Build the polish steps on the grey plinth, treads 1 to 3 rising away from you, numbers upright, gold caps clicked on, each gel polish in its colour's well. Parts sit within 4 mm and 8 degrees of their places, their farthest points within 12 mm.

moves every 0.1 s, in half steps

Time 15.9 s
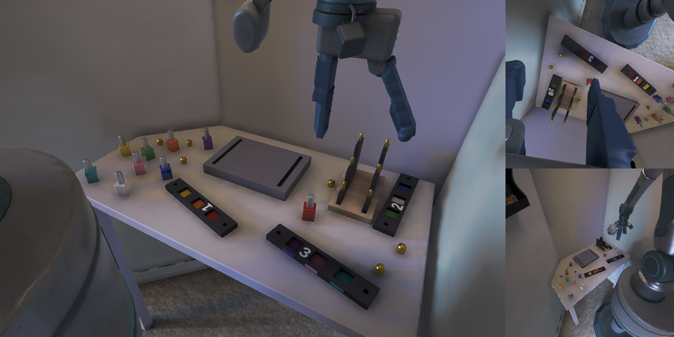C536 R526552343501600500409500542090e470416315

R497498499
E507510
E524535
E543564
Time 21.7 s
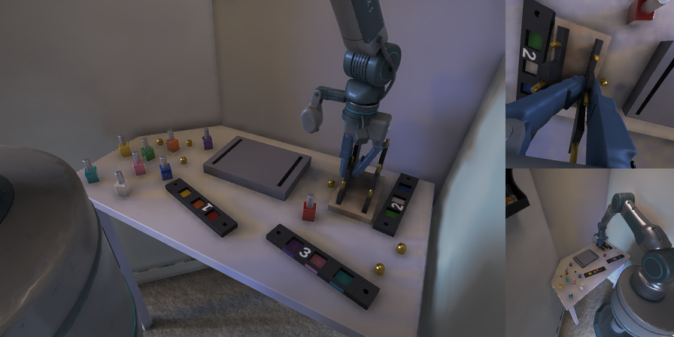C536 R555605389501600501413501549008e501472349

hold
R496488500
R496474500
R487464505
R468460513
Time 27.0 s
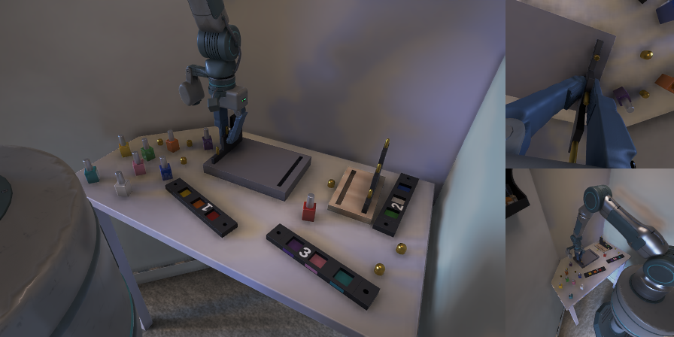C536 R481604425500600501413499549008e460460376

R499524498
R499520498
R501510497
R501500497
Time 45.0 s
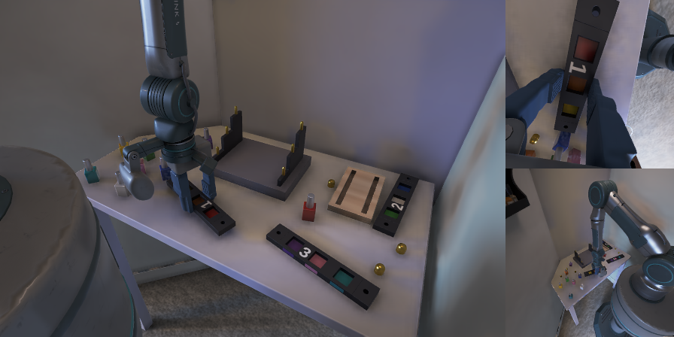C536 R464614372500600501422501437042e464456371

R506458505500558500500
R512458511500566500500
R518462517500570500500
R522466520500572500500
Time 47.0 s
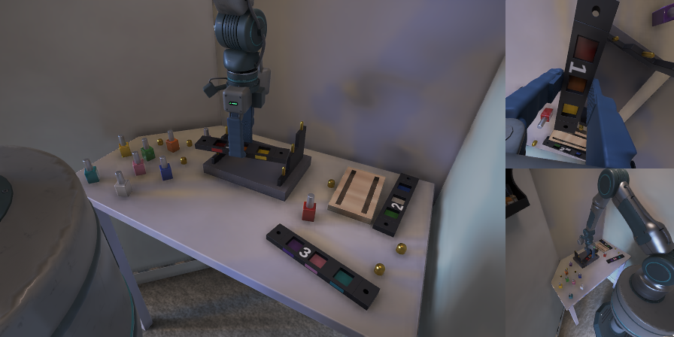C536 R495593402501600501535499594042e469446362

R519506519500542500500
R519516518500522500500
R514522515
R508518511502502499500
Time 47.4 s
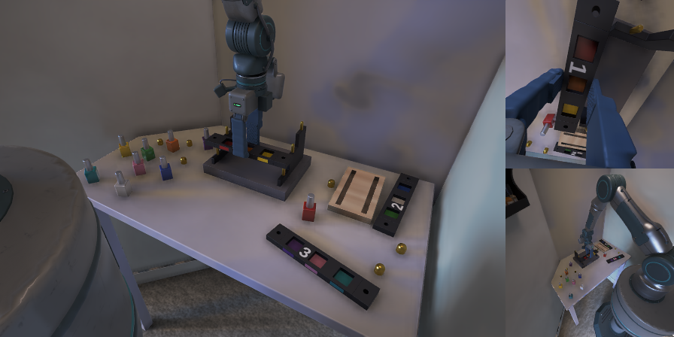C536 R499597406500600501548499587042e471451364

R503512505
R499504503
R498500501
hold
R499498498
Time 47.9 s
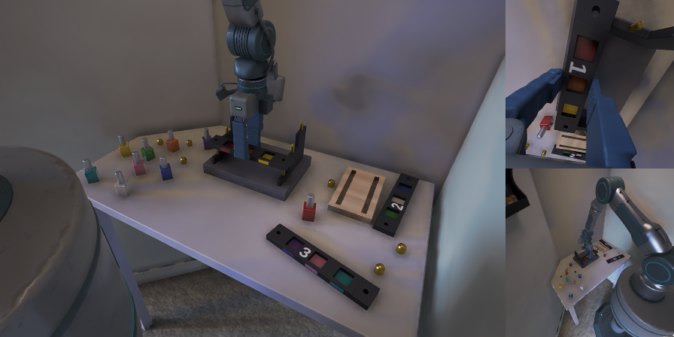C536 R500599407501600502549498587042e472453365

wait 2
R499500498
R498504497
R500508496498500501500
R500508496
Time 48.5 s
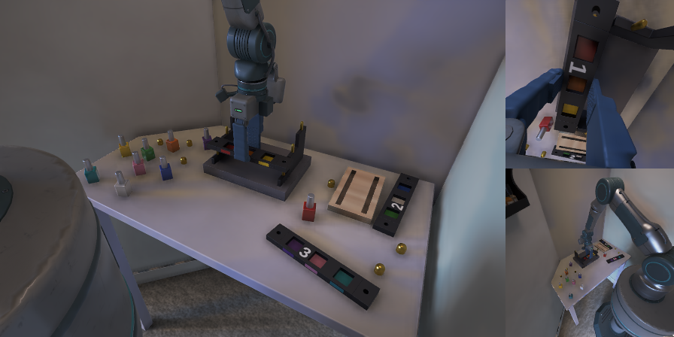C536 R500600407500600501549499587042e472454365

R499508498
R498508501
R497508499
R499508498
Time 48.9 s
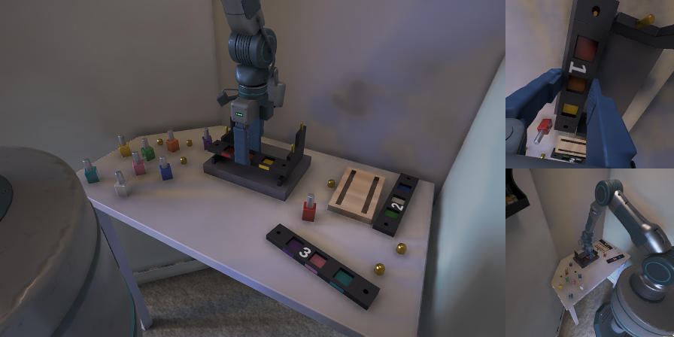C536 R500602407500600501549499587042e473456366

R499508498
R499510498
R497510499
R497508499
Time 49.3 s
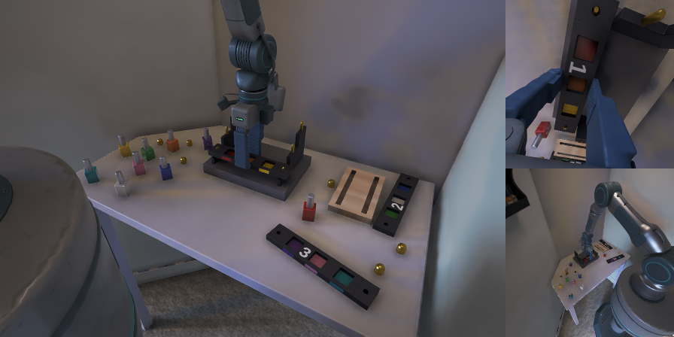C536 R500605407500600501549499587042e474458367

R499506498
hold
hold
R499500498500502500511
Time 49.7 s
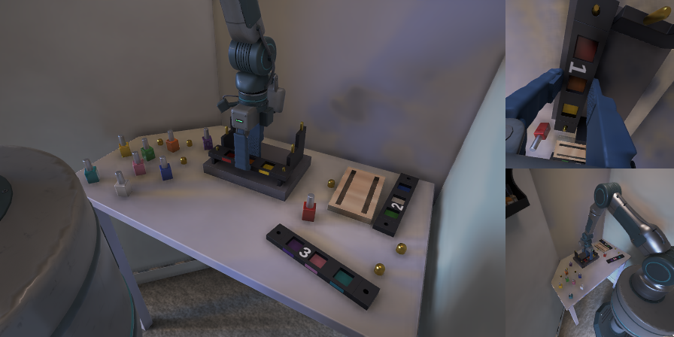C536 R500606407500600501549499587042e474459367

hold
hold
hold
R497494499
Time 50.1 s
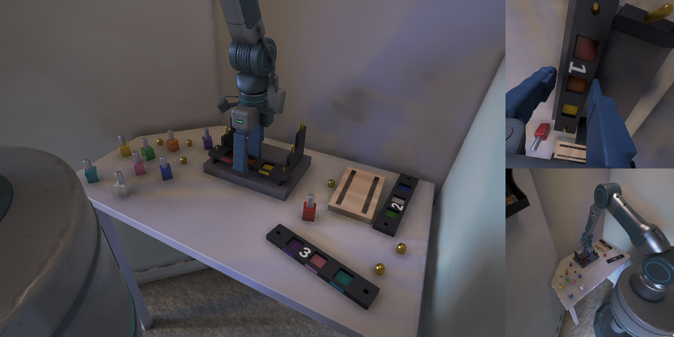C536 R500606407500600501550499587054e474459367

R498482501500498500500
R504468500500494500500
R518458487500482500500
R533456468500468500500
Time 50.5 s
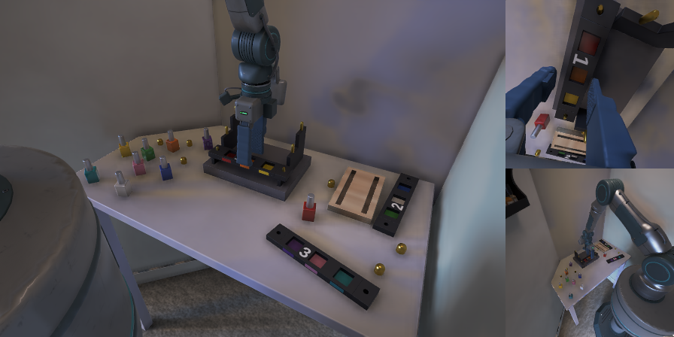C536 R502600405500600501541499591054e474455365

R552458448500456500500
R567460436500450500500
R575466431500450500500
R575470430500450500500
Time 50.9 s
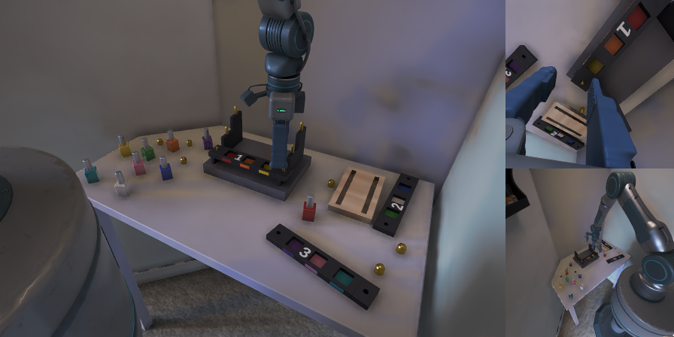C536 R517593392500600501507499600054e481449355

R575470429498448498500
R573470431498448498500
R572470432500450500500
R574468430500450500500
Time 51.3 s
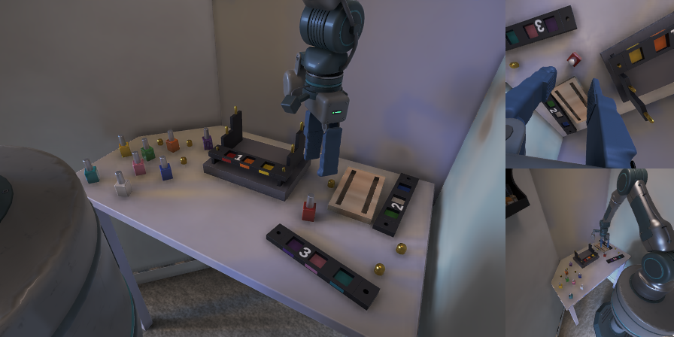C536 R533587377500600501469499595054e488446344

R573470429498450499500
R574470429498450499500
R574470431498450499500
R573470430499450497500
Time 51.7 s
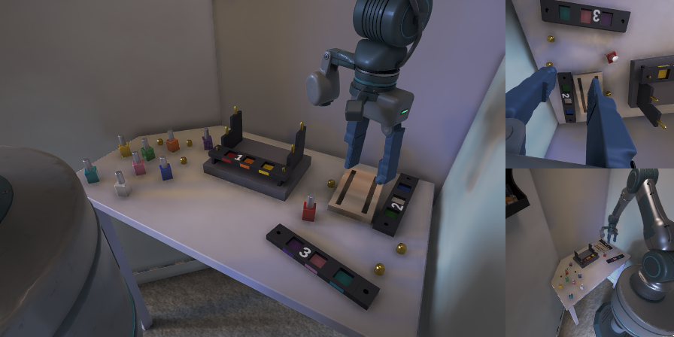C536 R550581362500600501437500578054e495444333

R574472430500450497500
R571472432500450500500
R565478437499452501500
R554486446499458498500
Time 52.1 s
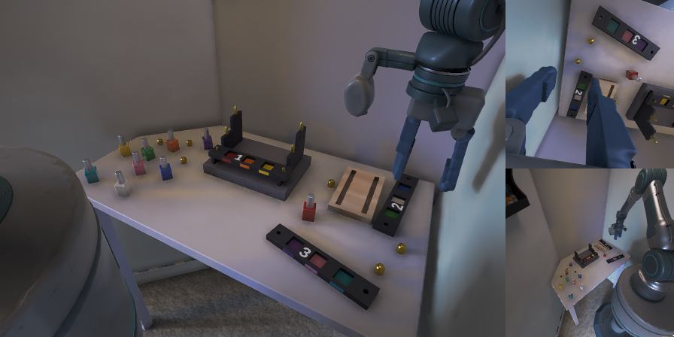C536 R563576350500600501416500554054e500446323

R534496464499474498500
R517502482499488498500
R507502492
R502500495
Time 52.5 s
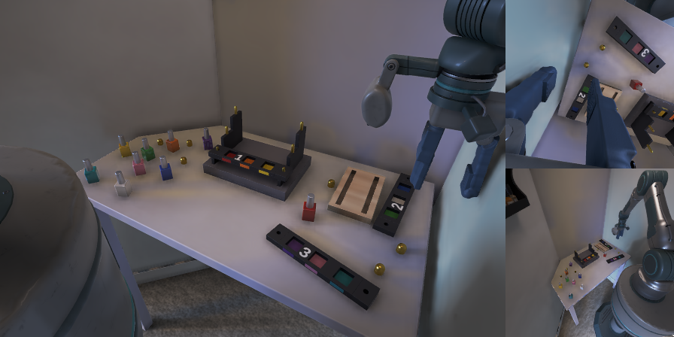C536 R569577345501600500409500542054e503448320

hold
hold
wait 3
R496496500
hold
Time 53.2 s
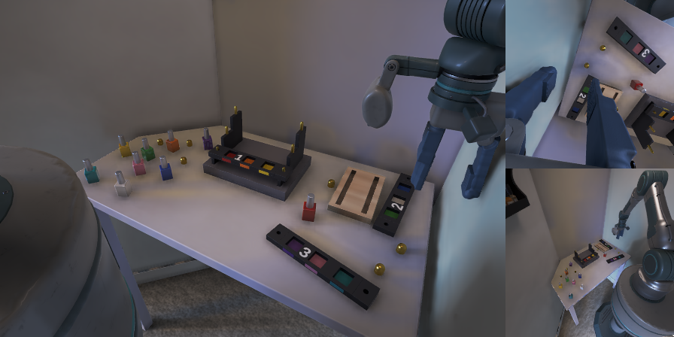C536 R569577344501600500410501543054e503448320

R496496500
hold
hold
R497498499500500500476
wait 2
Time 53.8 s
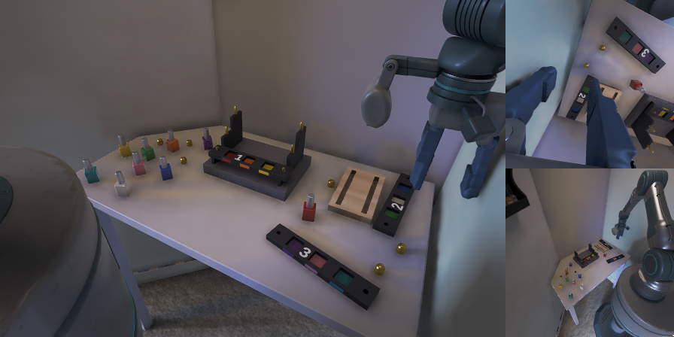C536 R569577345501600500410501543049e503448320

hold
hold
R497510499
R497528499
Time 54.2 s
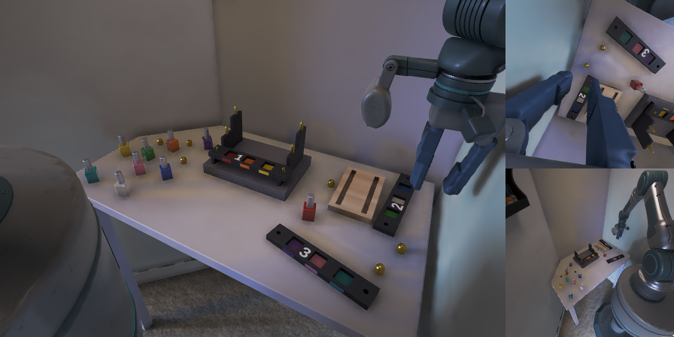C536 R569577345501600500410501543030e503448320

R497560499
R497588499
R497606499
R497608499
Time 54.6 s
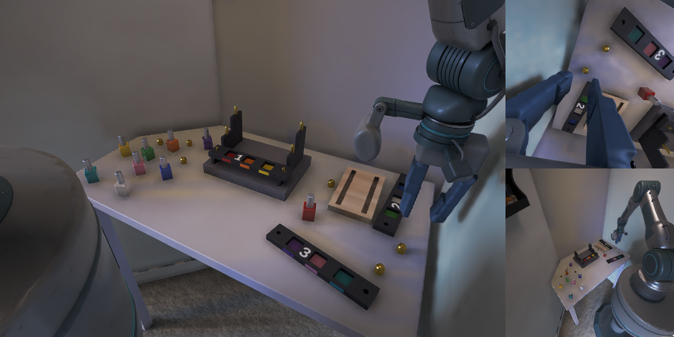C536 R569595345500600500410500543030e509460323

R497596499
R497582499
R500560500
R499540498
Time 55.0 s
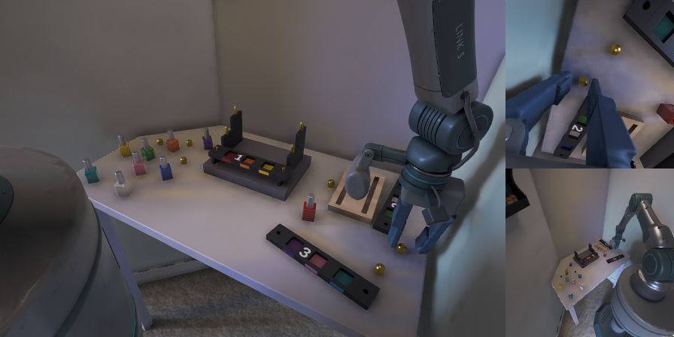C536 R569614345500600500410500543030e514474325

R499518498
R499506498
hold
R497496499
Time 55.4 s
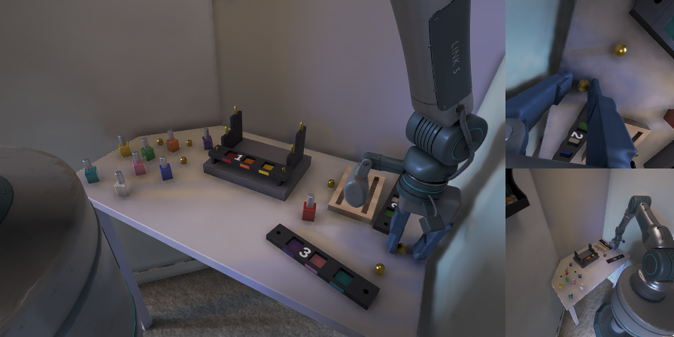C536 R570617345501600500410501543030e515476325

R497496499500500500470
hold
hold
hold
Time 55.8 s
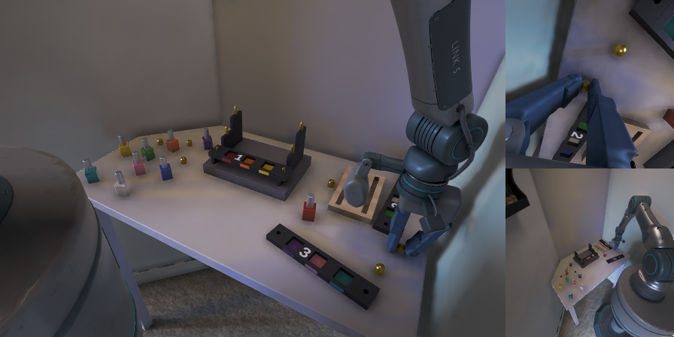C536 R570617345501600500410500543015e515476325

R497496499
R496486500
R493472503
R476454520501502502500
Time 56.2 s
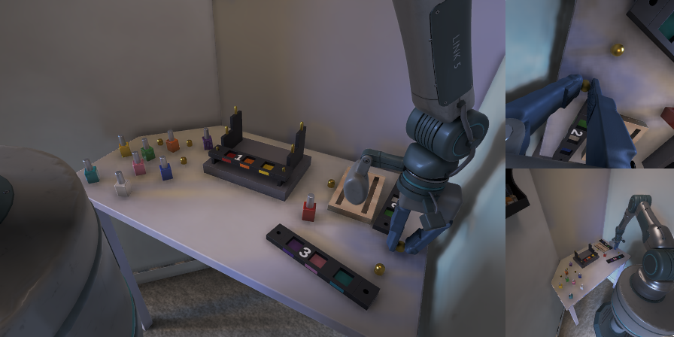C536 R569614345501600500410501543014e514474325

R452446538502502504500
R435450553502502504500
R426460562502504504500
R423470566502504504500
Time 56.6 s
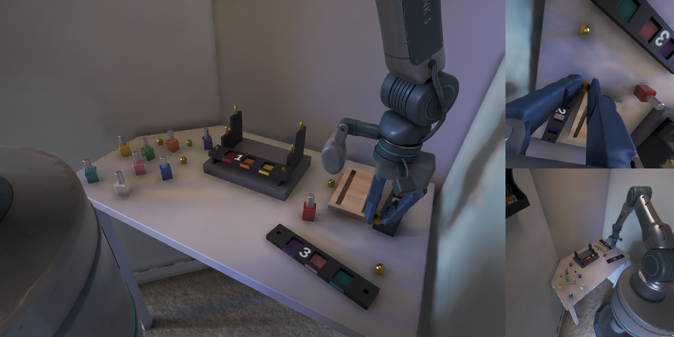C536 R557605355499600501411498545014e508463331

R421474566502502504500
R419476566502502504500
R420476568502502504500
R420478568503502505500
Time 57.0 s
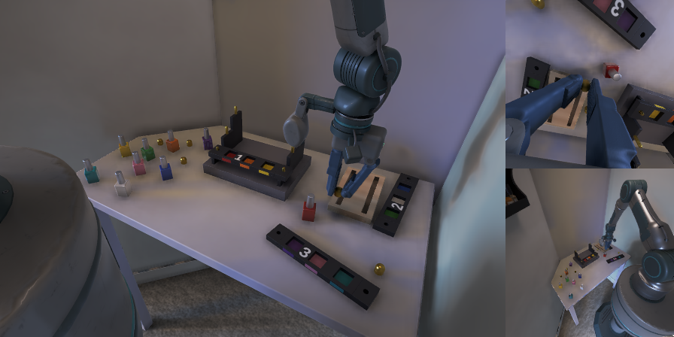C536 R540600370497600502411496546014e499456340

R422478567503502505500
R422478566502504504500
R422480566504504503500
R429488557
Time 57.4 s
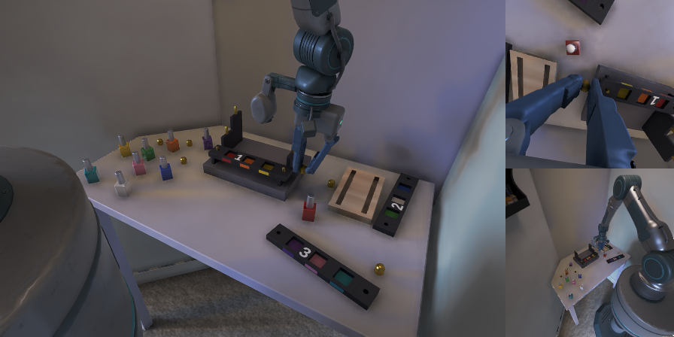C536 R526596383495600503413494548014e489451349

R444494547502502504500
R465504528
R484510512
R494510501
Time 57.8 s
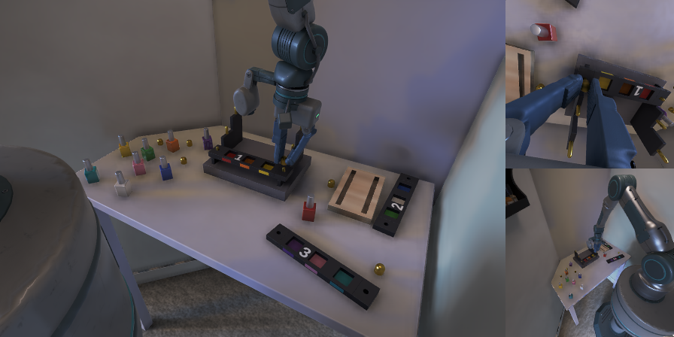C536 R516597391493600504413492549014e485452353

R497504499
hold
hold
R499504498
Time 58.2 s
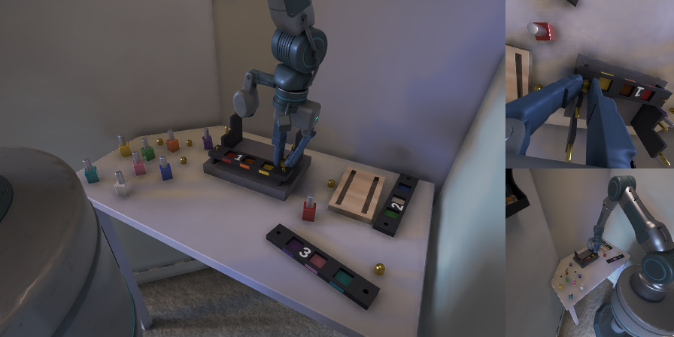C536 R516598392493600504413492549014e485453354

R499508498
R499510498
R500510500
R500512500
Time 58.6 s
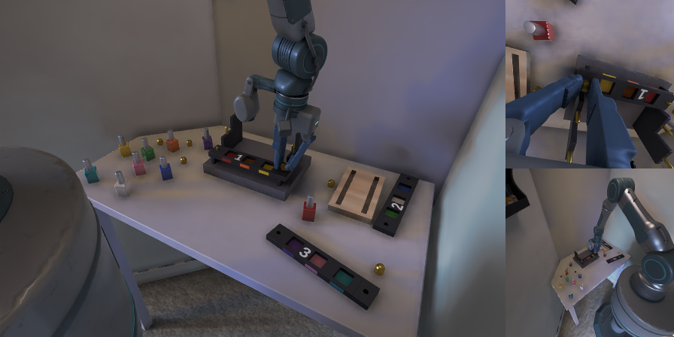C536 R516600391493600504413492549014e486455354

R497516499
R497518499
R497524499
R497514499
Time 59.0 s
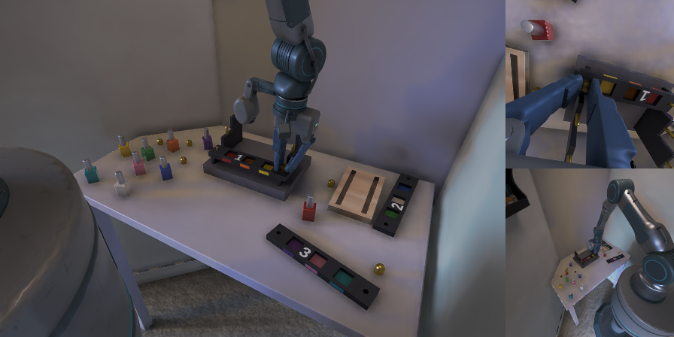C536 R516602391493600504413492549014e487456355

R497502499
R497500499
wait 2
R497496499
hold
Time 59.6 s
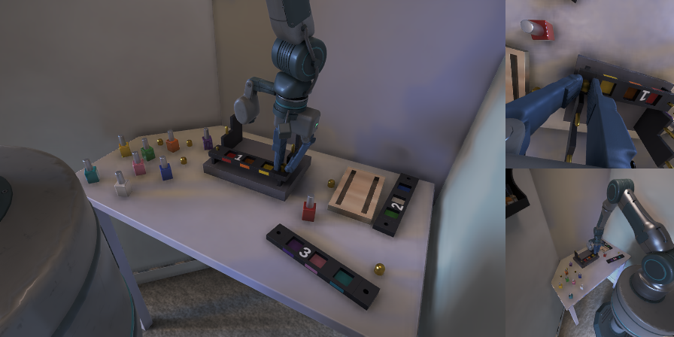C536 R516602392493600504413492549014e487456355

hold
hold
R497496499500500500513
hold
hold
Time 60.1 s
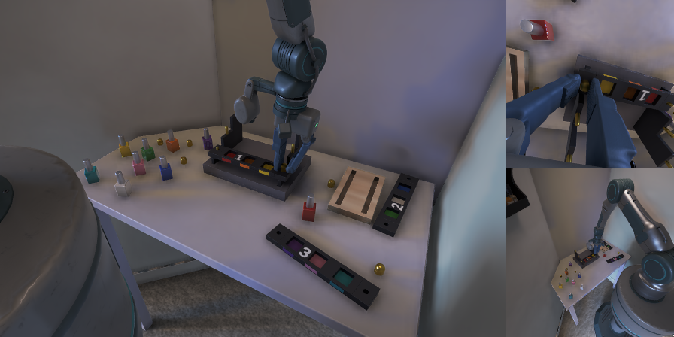C536 R516602392493600504413491549025e487456355

hold
R497494499
R496482500
R496472500499496498500
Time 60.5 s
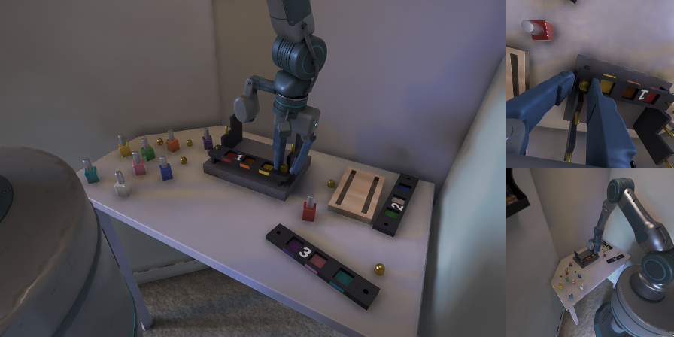C536 R516601392493600504413491549027e486454354

R498470501501484497500
R506476499501468497500
R521480498503450496500
R534484499503436497500
